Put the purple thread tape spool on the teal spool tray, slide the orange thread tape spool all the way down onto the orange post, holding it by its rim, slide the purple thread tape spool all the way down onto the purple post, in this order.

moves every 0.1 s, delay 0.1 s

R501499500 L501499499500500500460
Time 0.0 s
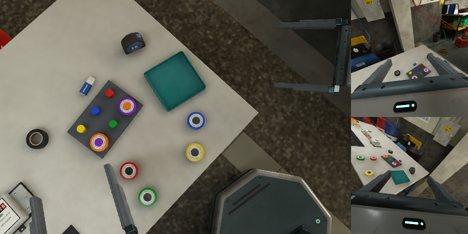C579 R564670318406532515506472596128e674719300 L457639244462537585591501541128e470624104

L502503498500500500460
L503509497499501500465
L505523494498502500500
L508538491497503500500e495575502
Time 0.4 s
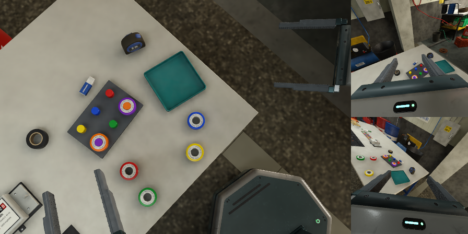C579 R564670318406532514505472596128e674719300 L458642243462538584592502540072e469629104

L510553490496504499500e497597504
L510563490495505499500e505595503
L510568492494505499500
R502499499 L512569495493505498500
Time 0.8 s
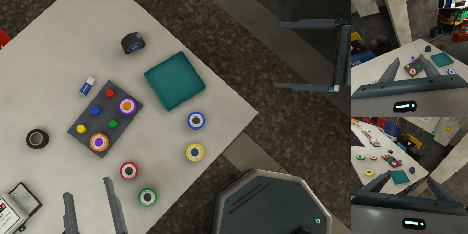C579 R564670318406532514505472596128e674719300 L460661241467542584594503535072e470660105

L512569501492504498500e508531500
L512569507491503497500e502521507
L510563514491502497500e495519518
L507552520492501496500e492525529
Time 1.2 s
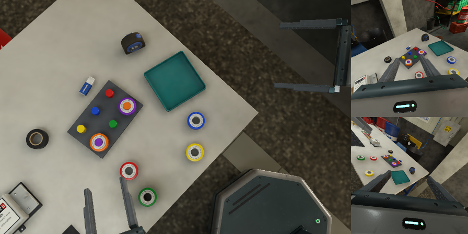C579 R565670318406532515505472596128e674719300 L464684242472551581595503531072e472670106

L506543523492500497500e492534537
L505535529492500496500e493542549
L505530537491499496500e492546563
L503525545491498496500e493547576
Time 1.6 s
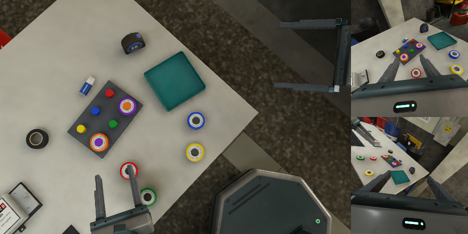C579 R564670318406532515506472596128e674719300 L465696250473558577595502531072e470678115

L502518554490497496500e493542589
L501513560490496495500e496534597
L501510564490495495500
L501511564491495496500
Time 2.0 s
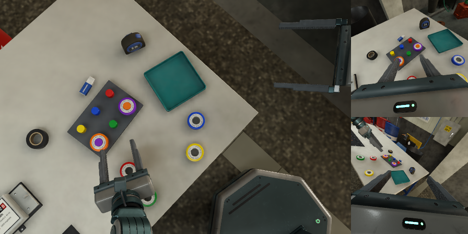C579 R564670318406532515506472596128e674719300 L465703270475569568594500535072e467694150

L501514562492495497500
L501519558493495497500
L502525552494496497500
L502530544496497498500e517512548
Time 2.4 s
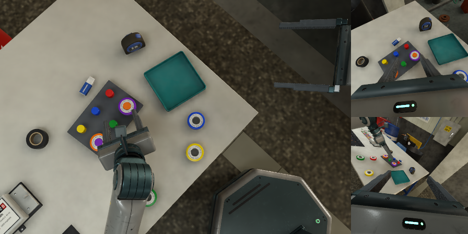C579 R565670318406532515506472596128e674719300 L465709290474576560592500540072e470697175

L502529532
L502524521
L501514510
hold
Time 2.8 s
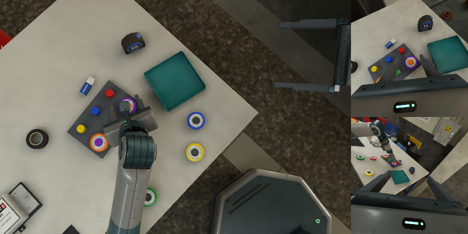C579 R565670318406532515506472596128e674719300 L466718300474577558591500541072e474700183

hold
L500500499500500500500
hold
hold
hold
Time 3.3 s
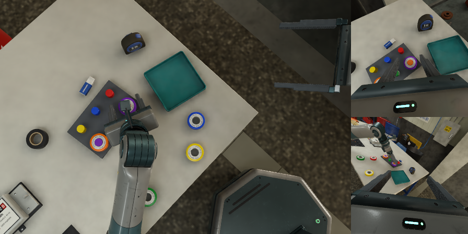C579 R565670318406532514505472596128e674719300 L465718300474577558591500541072e474701183

hold
hold
hold
L501499499
L501498498
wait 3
L500503500
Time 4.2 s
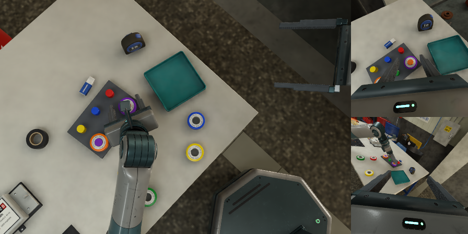C579 R565670318406532514505472596128e674719300 L466718299474577558591500541072e474700183

L500508501
L500516502
L499519503
L499519502
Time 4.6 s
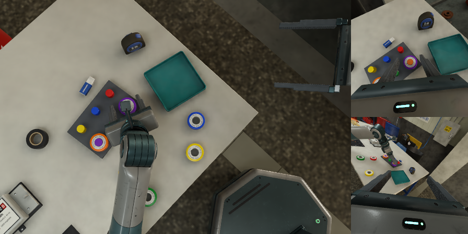C579 R565670318406532514505472596128e674719300 L465723300474577558591500541072e475702183

L500515501
L501510500
L501504499
hold
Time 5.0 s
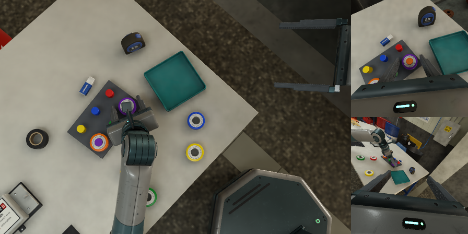C579 R565670318406532514505472596128e674719300 L465727301474577558591500541072e476704182

L500499499500500500470
hold
hold
hold
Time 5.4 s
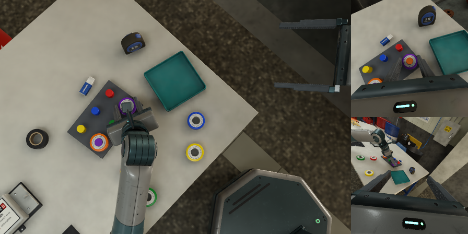C579 R565670318406532514505472596128e674719300 L465727301474577558591500541054e476703182

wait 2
L501493499
L501487499
L501478499e497494507
L502472500e496492510
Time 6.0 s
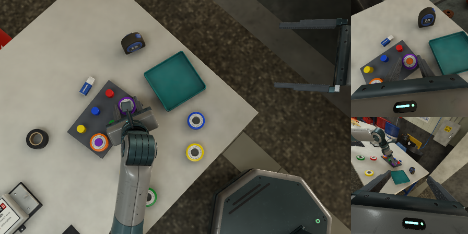C579 R565670318406532514505472596128e674719300 L465724300474577558591500541054e475702183

L512468506500502500500e498490517
L523468513500504500500e500490524
L539476521500507500500e506493530
L550485527500510500500e511498534
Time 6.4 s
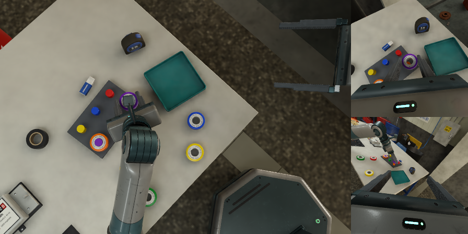C579 R565670318406532515505472596128e674719300 L469715303475577559592500539054e475700187

L558493531500511500500e516501536
L559497533500512500500e519503537
L557503531500511500500
L553509529500511500500
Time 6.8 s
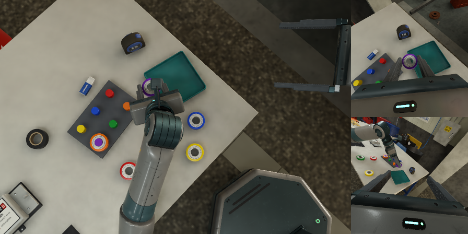C579 R565670318406532515506472596128e674719300 L490713315484577561597500525054e481700201

L544518523501509500500
L533525517501507500500
L520526510
L510522504
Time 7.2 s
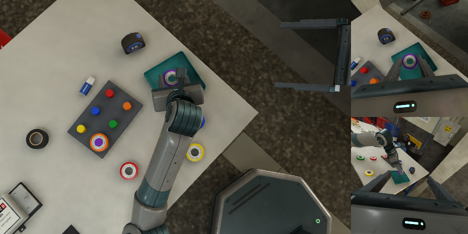C579 R565670318406532514506472596128e674719300 L501719321489577562598500518054e485702205

L504514500
hold
hold
L500499499
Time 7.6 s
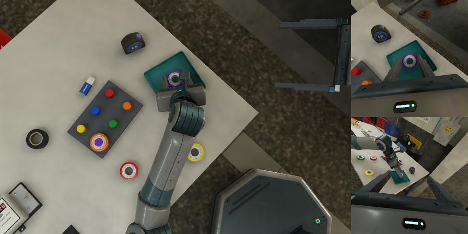C579 R565670318406532514506472596128e675719300 L503724322489577563599500517054e487705205

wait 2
L500502499
L500506499e504505500
L500510499e505507499
L500512499
L500510499
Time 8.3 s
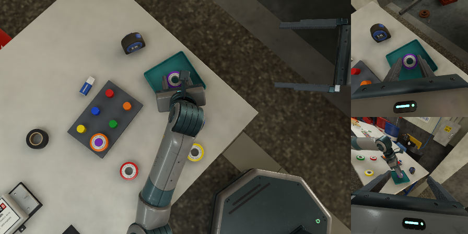C579 R565670318406532514505472596128e674719300 L503726322489577563599500517054e488707204

L500507499
L500503499
hold
hold
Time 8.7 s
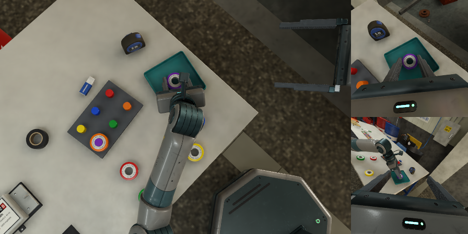C579 R565670318406532514505472596128e674719300 L503729322489577563599500517054e488707203

hold
L500499499500500500518
hold
hold
hold
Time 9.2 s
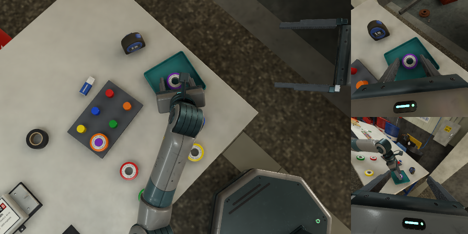C579 R565670318406532514505472596128e674719300 L503729322489577563599500517072e488707203

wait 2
L500492499
L500484499
L496469496500499500500
L491459490500498500500
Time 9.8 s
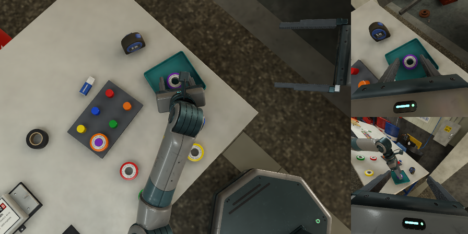C579 R565670318406532514505472596128e674719300 L503725322489577563599500517072e487706204

L476461478500494500500e484485494
L461471465500491500500e480490479
L449485455499488499500e479496465
L444493450499487499500e478497457
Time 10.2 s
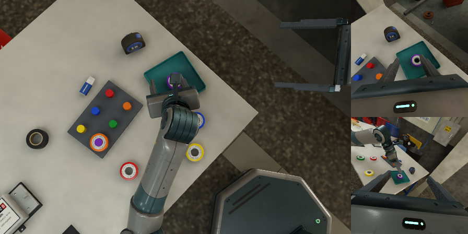C579 R565670318406532514505472596128e674719300 L492714313484577562597500525072e481702199

L442497449499486500500e479497454
L442499449500486500500e481497453
L442499449500486500500e483496453
L442499449499486500500e484494453
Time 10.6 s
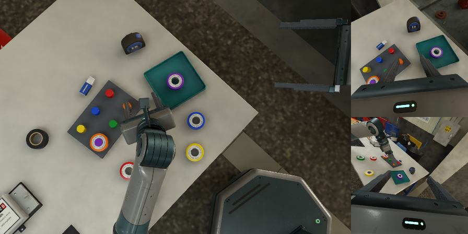C579 R565670318406532514505472596128e674719300 L473714296475577558592499540072e474701183

L443500449499486500500e486492454
L445501450499487500500e488492455
L449505454500488500500e491494457
L455508459500490501500e494495461
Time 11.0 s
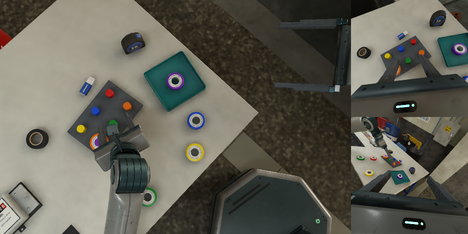C579 R565670318406532514505472596128e674719300 L454715280467578553585499553072e470698168

L466512469500493501500e497498469
L477513478
L488510488500498500500
hold
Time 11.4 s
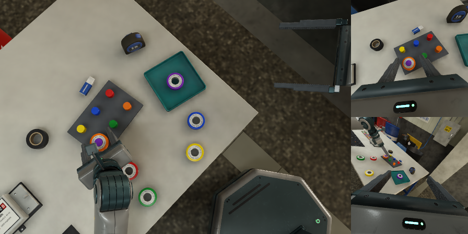C579 R565670318406532514505472596128e674719300 L445718272464578551581500558072e469698159

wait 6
L501498500
hold
hold
L501499500
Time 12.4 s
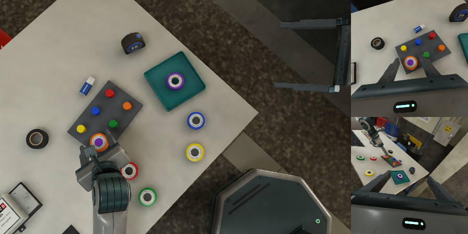C579 R565670318406532514505472596128e674719300 L445719272463578551581500559072e469698158

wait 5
L501503500
L500508501
L500514502
L499518502
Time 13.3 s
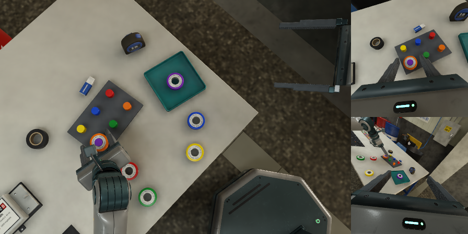C579 R565670318406532514505472596128e674719300 L444721272463578551581500559072e470698158

L500517501
L500514500
L500508500
hold
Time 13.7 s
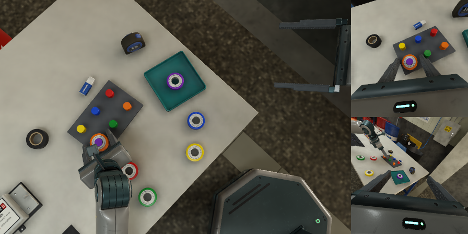C579 R565670318406532514505472596128e674719300 L444727272463578551581500559072e471700157

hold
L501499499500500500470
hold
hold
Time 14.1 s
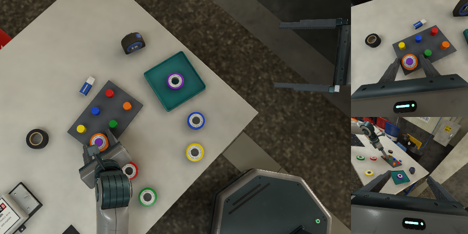C579 R565670318406532514505472596128e674719300 L444727272463578551581500559054e471700157

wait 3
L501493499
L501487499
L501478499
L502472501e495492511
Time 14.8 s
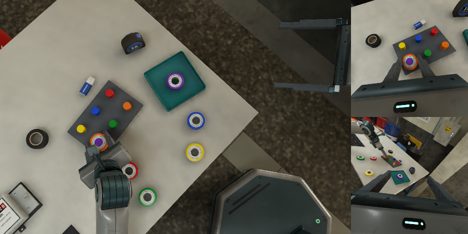C579 R565670318406532514505472596128e674719300 L444725272463578551581500559054e470699157

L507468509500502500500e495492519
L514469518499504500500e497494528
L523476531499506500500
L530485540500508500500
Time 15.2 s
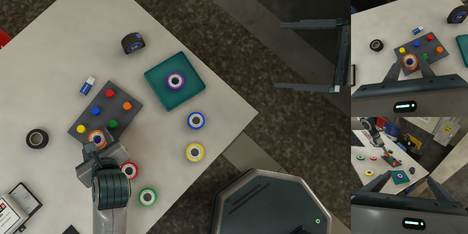C579 R565670318406532515505472596128e674719300 L446717275464578552582500557055e469697162

L535493546500510500500
L536498547501510501500
L534502545501510501500e511506541
L530507539501508500500e513508535
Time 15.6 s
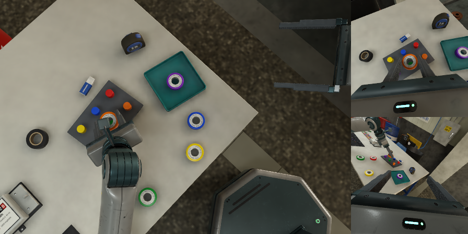C579 R565670318406532515506472596128e674719300 L457714290470578555588500548054e471697179

L523513529500506500500
L515517519500504500500
L508516510
L504512503
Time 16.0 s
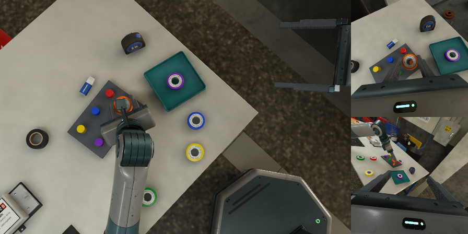C579 R565670318406532514505472596128e674719300 L464718300474578556591500542054e474700185

L502506500501501500500
L501502499
hold
hold
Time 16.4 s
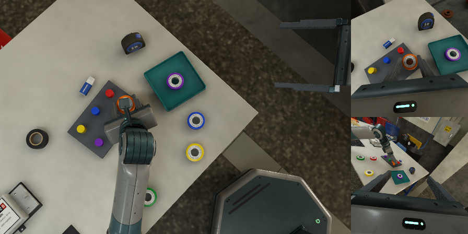C579 R565670318406532514505472596128e674719300 L465721301474578557591500541054e475701184

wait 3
L500499499
hold
hold
L500499499
hold
hold
L501500499
L501502499
L501504499
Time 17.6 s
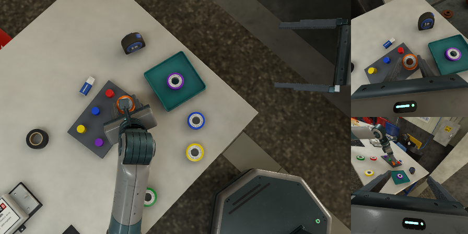C579 R565670318406532514505472596128e674719300 L465721301474578557591500541054e475701184

L500505499
L500506499
L500508499
L501510499
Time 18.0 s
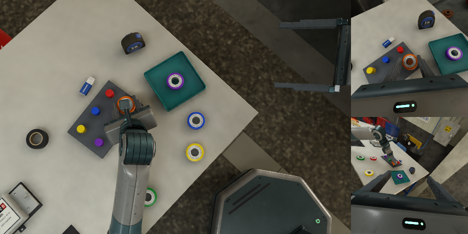C579 R565670318406532514505472596128e674719300 L465723301474578558591500541054e475702183

L500513499
L500510499
L500507499
L501504499
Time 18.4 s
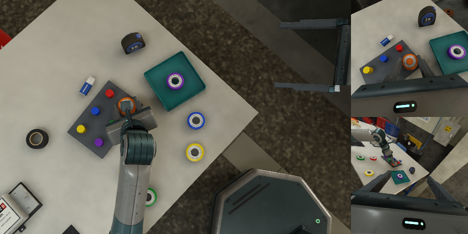C579 R565670318406532514505472596128e674719300 L465727301475578557591500541054e476703183

hold
hold
hold
L500500499500500500518
hold
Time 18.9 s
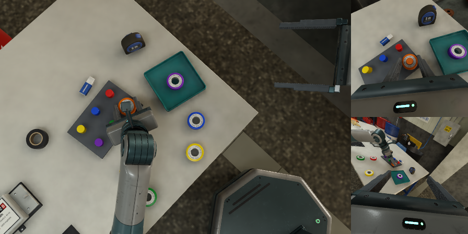C579 R565670318406532514505472596128e674719300 L465727301474578557591500541056e476703182

hold
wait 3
L501491499
L502483500
L505471502500501500500e497491512
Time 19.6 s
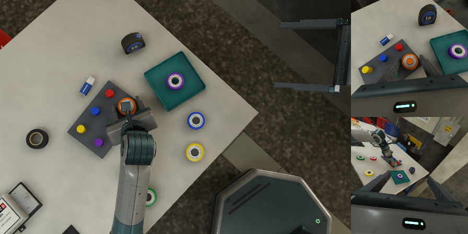C579 R565670318406532514505472596128e674719300 L465727301474578557591500541072e476703182

L511464505500502500500e497489518
L526466513500505500500e501490526
L542474522500508500500e506494531
L555485528500510500500e513499535
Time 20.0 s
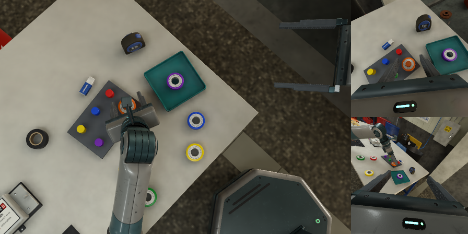C579 R565670318406532515505472596128e674719300 L469716303476578558593500538072e475700189

L560493531501512500500e517503536
L560499531501512501500e519505534
L557503529501511500500e520506531
L551510526501510500500e520508526
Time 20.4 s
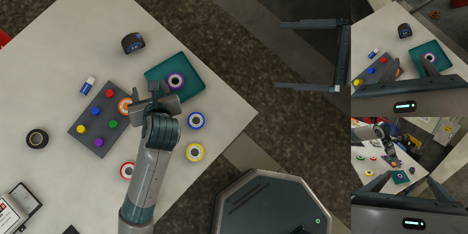C579 R565670318406532515506472596128e674719300 L488714313483577561597500526072e481701200

L543515522501508500500
L531519515
L520518509500503500500
L509512503
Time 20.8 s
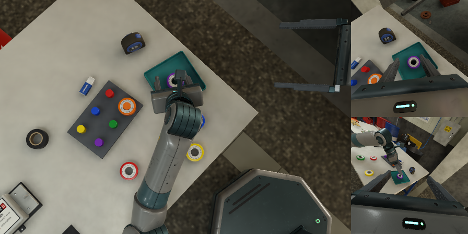C579 R565670318406532514506472596128e674719300 L501718320488577563598500518072e486703205

hold
hold
hold
L500499499
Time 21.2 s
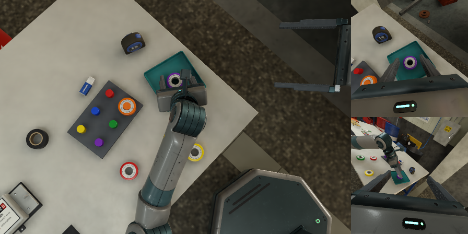C579 R565670318406532514505472596128e674719300 L503722321489577563599500517072e487705205

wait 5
L500503500
L499507501
L499513502
L498516502
L499516501
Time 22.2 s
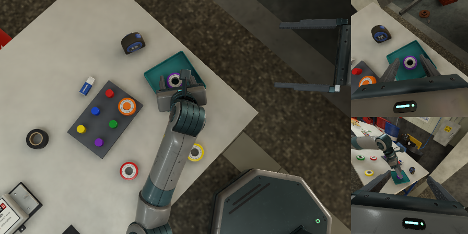C579 R565670318406532514505472596128e674719300 L503724322489577563599500517072e487705205

L500513499
L500508499
hold
hold
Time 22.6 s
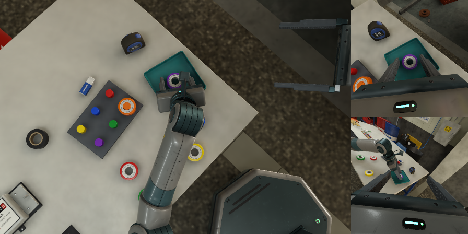C579 R565670318406532514505472596128e674719300 L503729322489577563599500517072e488707204

L500499499500500500470
hold
hold
hold
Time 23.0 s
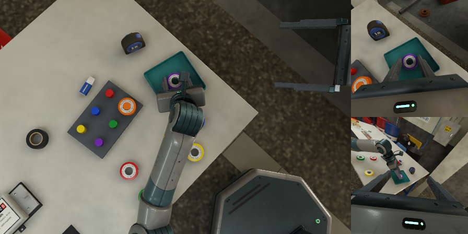C579 R565670318406532514505472596128e674719300 L503729322489577563599500517053e488707204

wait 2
L500494499
L500487499
L500478499e499494506
L499471498
L493465492500498500500
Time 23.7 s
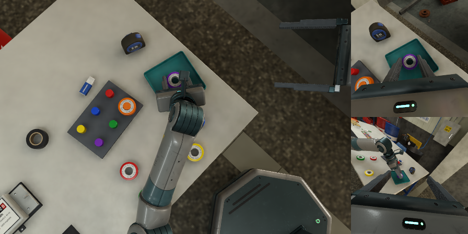C579 R565670318406532514505472596128e675719300 L503725322489577563599500517053e488705205

L482463484500496500500
L468470471500493500500
L456481462500490500500e479494471
L448490455500488500500e479499461
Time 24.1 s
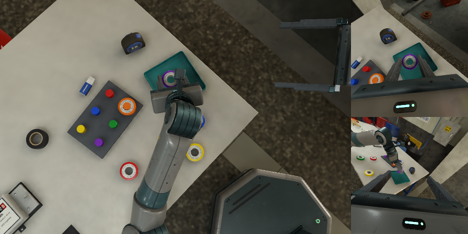C579 R565670318406532514505472596128e675719300 L496714317486577562598500522053e482701201

L445496453500488500500e480500457
L445498452500488500500e481498455
L445499452500488500500e482497455
L446499452500487500500e484496455
